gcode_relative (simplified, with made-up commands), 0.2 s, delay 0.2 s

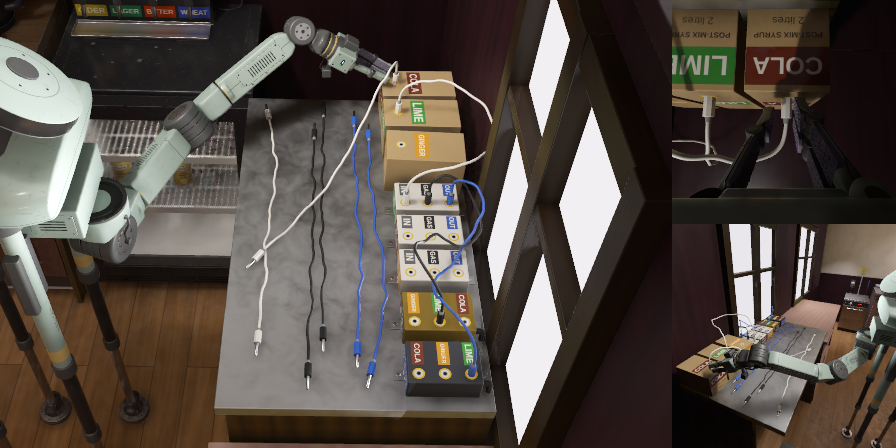R 847 533 143, 87 -2 -50, 1 100 -2, 24. Base. Camera 693 -1164 1433, 2 67 -74, 100 0 3

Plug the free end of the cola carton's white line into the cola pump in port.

G91 G1 X-22.3 Y-27.0 Z0.9 A5.0 B-0.9 C-4.9 S26.9
